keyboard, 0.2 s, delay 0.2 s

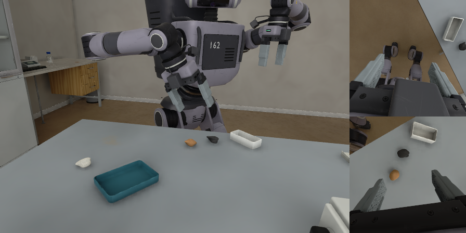R 63 189 634, 45 89 8, 77 -34 -54, 94. L 359 80 839, 0 100 0, -82 0 -57, 94. Camera 332, 1 34 94, 100 -3 0

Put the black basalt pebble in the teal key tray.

R> d18 f15 w12 i1 e2 j7
